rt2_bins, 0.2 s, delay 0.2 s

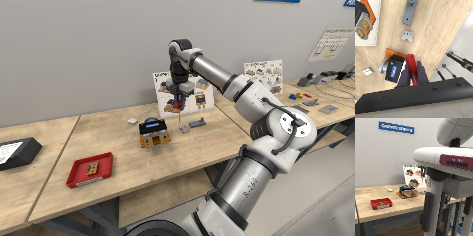R 666 -220 1094, 1 -1 -100, -88 -48 0, 17. Base. Camera 250 -33 1383, 73 -31 -61, -39 -92 0

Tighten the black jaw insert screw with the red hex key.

0 119 155 119 127 129 151 252 128 128 128
